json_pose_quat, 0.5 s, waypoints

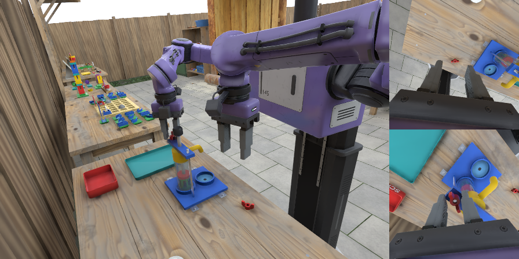R 461 -133 203, 0 0 -100, -85 52 0, 30. L 382 152 263, 0 0 -100, 40 -92 0, 46. Base. Camera 616 547 525, -30 -86 -41, -92 37 -10
{"right": {"position": [0.461, -0.133, 0.203], "rotation": [0.001, 0.490, -0.872, 0.000], "gripper": 0.030}, "left": {"position": [0.382, 0.152, 0.263], "rotation": [0.001, 0.979, 0.204, 0.000], "gripper": 0.046}, "base": [0.000, 0.000, 0.000]}

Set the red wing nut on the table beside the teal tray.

{"right": {"position": [0.461, -0.132, 0.203], "rotation": [-0.002, 0.494, -0.870, 0.001], "gripper": 0.000}}
